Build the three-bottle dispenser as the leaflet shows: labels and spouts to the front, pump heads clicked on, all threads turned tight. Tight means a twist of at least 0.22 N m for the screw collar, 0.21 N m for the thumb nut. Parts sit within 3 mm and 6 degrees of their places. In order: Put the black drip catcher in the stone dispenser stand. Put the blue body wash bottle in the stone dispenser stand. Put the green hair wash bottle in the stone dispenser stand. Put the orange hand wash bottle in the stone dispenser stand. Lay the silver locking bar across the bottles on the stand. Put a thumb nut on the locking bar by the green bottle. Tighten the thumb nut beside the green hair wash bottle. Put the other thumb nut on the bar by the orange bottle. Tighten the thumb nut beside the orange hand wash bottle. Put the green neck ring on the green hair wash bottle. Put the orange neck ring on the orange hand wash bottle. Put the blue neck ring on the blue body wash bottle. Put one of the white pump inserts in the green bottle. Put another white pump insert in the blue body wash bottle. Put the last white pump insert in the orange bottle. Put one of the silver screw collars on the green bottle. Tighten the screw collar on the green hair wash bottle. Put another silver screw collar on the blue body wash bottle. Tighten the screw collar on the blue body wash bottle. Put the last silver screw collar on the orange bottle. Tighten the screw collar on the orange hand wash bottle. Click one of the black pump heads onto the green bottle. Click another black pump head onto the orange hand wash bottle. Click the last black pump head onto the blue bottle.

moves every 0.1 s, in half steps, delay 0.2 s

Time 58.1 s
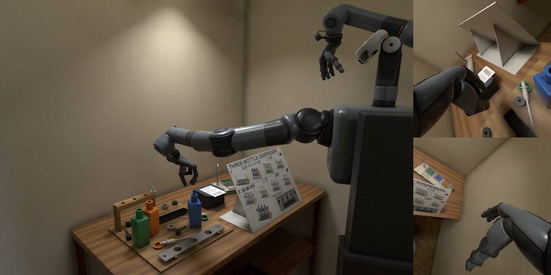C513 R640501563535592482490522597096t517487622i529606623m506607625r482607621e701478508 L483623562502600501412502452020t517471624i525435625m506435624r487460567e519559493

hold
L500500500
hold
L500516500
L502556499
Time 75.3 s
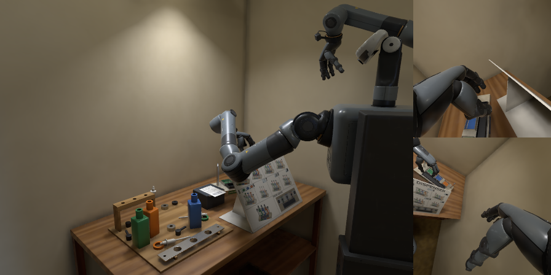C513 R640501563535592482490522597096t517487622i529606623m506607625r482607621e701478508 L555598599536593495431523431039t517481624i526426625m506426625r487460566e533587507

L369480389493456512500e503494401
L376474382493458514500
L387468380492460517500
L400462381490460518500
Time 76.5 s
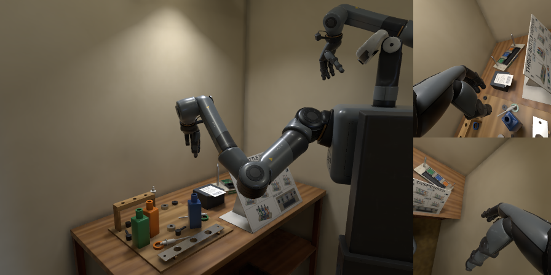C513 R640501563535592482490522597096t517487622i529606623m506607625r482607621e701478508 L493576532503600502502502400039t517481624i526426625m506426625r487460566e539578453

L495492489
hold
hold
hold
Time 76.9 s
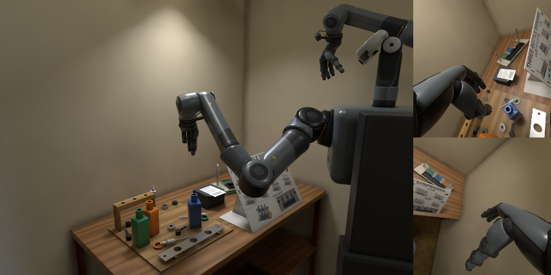C513 R640501563535592482490522597096t517487622i529606623m506607625r482607621e701478508 L491573527500600500507500400039t517481624i526426625m506426625r487460566e540576449

L500508500
L502542499
L502578499
L501594502
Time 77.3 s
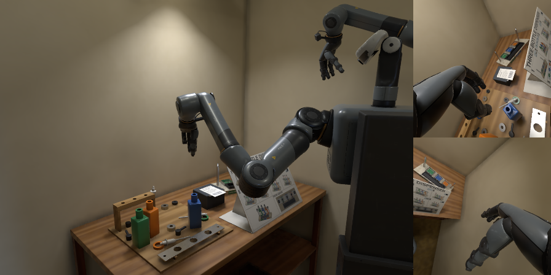C513 R640501563535592482490522597096t517487622i529606623m506607625r482607621e701478508 L491575527500600500507500400039t517481624i526426625m506426625r487460566e540576449

L501598502
L503598501
L503594501
L503582501
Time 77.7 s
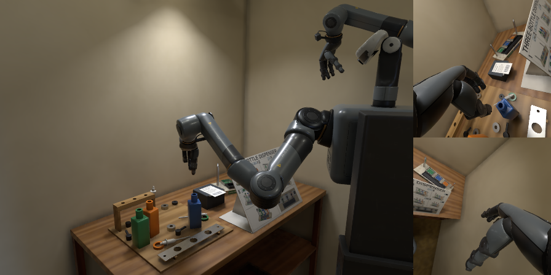C513 R640501563535592482490522597096t517487622i529606623m506607625r482607621e701478508 L491596527501600500507500400039t517481624i526426625m506426625r487460566e548584448

L502568499
L502540499
hold
hold
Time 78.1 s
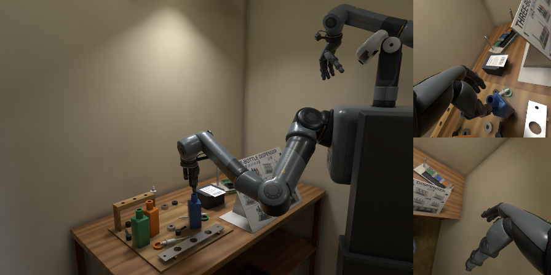C513 R640501563535592482490522597096t517487622i529606623m506607625r482607621e701478508 L491613527501600500507500400039t517481624i526426625m506426625r487460566e555590448

hold
L500500500
L500504500
L500518500500502500500
L503532501
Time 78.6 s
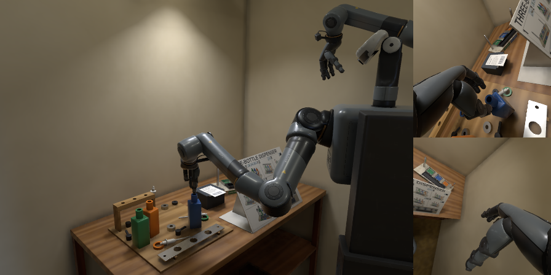C513 R640501563535592482490522597096t517487622i529606623m506607625r482607621e701478508 L491613527500600500507500400039t517481624i526426625m506426625r487460566e555591448

L503538501
L503538501
L502528499
L500516500
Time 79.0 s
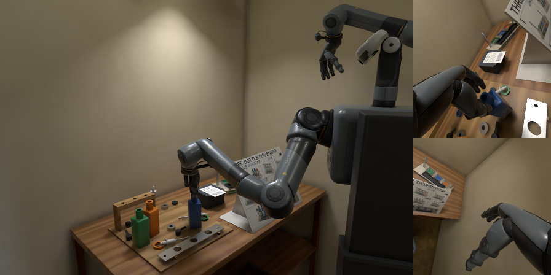C513 R640501563535592482490522597096t517487622i529606623m506607625r482607621e701478508 L492620527500600500507500400039t517481624i526426625m506426625r487460566e557592449

L500508500
hold
hold
hold
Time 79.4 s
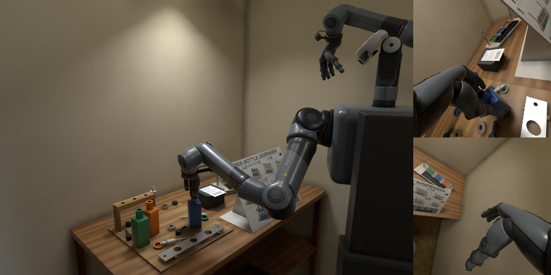C513 R640501563535592482490522597096t517487622i529606623m506607625r482607621e701478508 L491623527500600500507500400039t517481624i526426625m506426625r487460566e558594449

Lt500494500i500505500m500506500
Lt500488500i499511500m500511500
Lt500488500i499512500m500512500
Lt500496499i500502499m500502499
Lt501485495i500506498m500506497r500499498
Lt503471489i499513496m500512494r500500497
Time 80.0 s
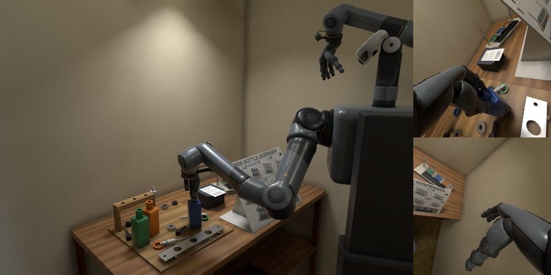C513 R640501563535592482490522597096t517487622i529606623m506607625r482607621e701478508 L492623527500600500507500400021t517472624i525434625m506435625r487460566e558594449

Lt504466485i499518494m500517493r500500497
Lm500517492r500500497
Lt505467485i498520493m500518492r500500497
Lr500500497
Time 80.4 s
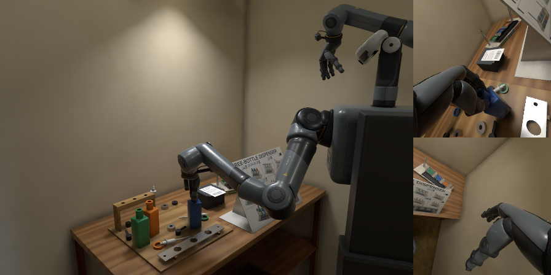C513 R640501563535592482490522597096t517487622i529606623m506607625r482607621e701478508 L491623527500600500507500400017t517468622i525434624m506436624r487460564e558594449

Lr500500497
Lt505468485
Lt505469486i498519493m500517492r500499498
Lt504470487i499518494m500516493r500499498
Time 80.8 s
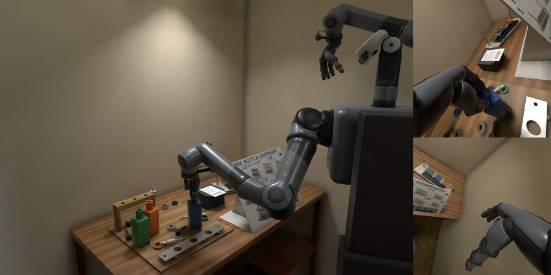C513 R640501563535592482490522597096t517487622i529606623m506607625r482607621e701478508 L491623527500600500507500400017t517468623i525435624m506436624r487460560e558594449

L500496500
L500484500500502500500r500499499
L500466500500506500500t504471488
L508448512500512500500t504472488m500515493r500499499
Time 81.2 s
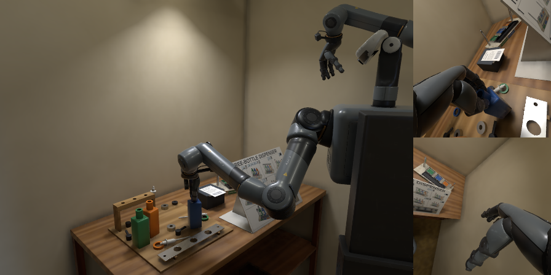C513 R640501563535592482490522597096t517487622i529606623m506607625r482607621e701478508 L491623527500600500506500400017t517468623i525434625m506436624r487459557e558594449

L517436530500520500500i499517494
L528436554500526500500
L538450573500530500500
L544466583502532499500
